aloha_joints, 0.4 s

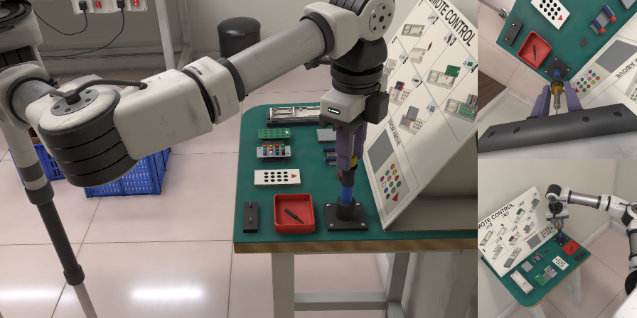R joints 55 97 -81 89 -83 99 -108, 782 -98 128, 0 0 -100, 60 80 0, 27. Torso joints 557. Base. Camera 669 -721 570, -7 81 -58, 100 4 -7
[0.967, 1.697, -1.409, 1.557, -1.444, 1.728, -1.887, 0.24, 0.557, 0.000, 0.000, 0.000]

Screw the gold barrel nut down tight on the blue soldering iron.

[0.967, 1.698, -1.411, 1.556, -1.443, 1.729, -1.877, 0.00, 0.557, 0.000, 0.000, 0.000]
